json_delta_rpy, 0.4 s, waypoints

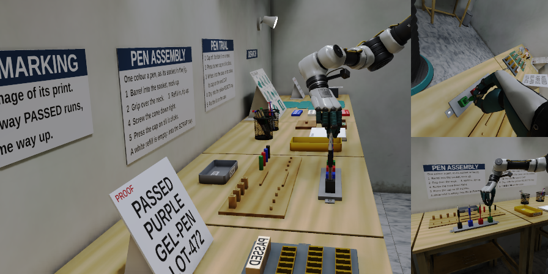R 386 -392 130, -1 -1 -100, 51 86 -1, 2, tips 15 39 124, 24 55 125, 6 56 125, -10 40 63, -21 39 57. Base. Camera 1478 355 394, -62 -76 -20, -77 64 -5

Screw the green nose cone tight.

{"arm": {"position": {"x": 0.4, "y": 1.1, "z": 0.4}, "rotation": {"roll": 0.1, "pitch": -0.7, "yaw": -36.2}, "grip": 0.00, "thumb": {"thumb_x": 1.6, "thumb_y": 9.5, "thumb_z": -3.2}, "index": {"index_x": -1.0, "index_y": -6.0, "index_z": -1.9}, "middle": {"middle_x": 0.0, "middle_y": -5.1, "middle_z": -2.4}, "ring": {"ring_x": 0.0, "ring_y": 0.0, "ring_z": -3.5}, "little": {"little_x": 0.5, "little_y": 0.8, "little_z": -3.0}}}
